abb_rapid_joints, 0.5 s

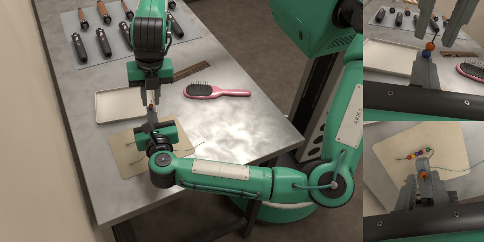R joints 89 -2 -85 70 -97 92 -12, 626 131 162, 8 1 -100, -99 11 -8, 22. L joints 46 39 -51 79 143 -67 94, 630 127 115, -9 -99 -6, -100 9 4, 0. Torso joints 642. Base. Camera 716 741 789, -18 -62 -76, -95 31 -3
T_ROB_R: MoveAbsJ [89.0,-1.9,-85.3,70.1,-97.2,92.1,-12.4], vmax, fine, tool0;
T_ROB_R: g_MoveTo 22.2;
T_ROB_L: MoveAbsJ [46.1,39.1,-51.0,78.7,142.9,-67.4,93.8], vmax, fine, tool0;
T_ROB_L: g_MoveTo 0.0;
Set_torso [641.6];
Set_base [0.0,0.0,0.0];

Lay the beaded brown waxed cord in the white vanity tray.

T_ROB_R: MoveAbsJ [89.0,-1.7,-85.3,70.5,-97.4,91.8,-12.2], vmax, fine, tool0;
T_ROB_R: g_MoveTo 0.2;
Set_base [0.1,0.0,0.0];
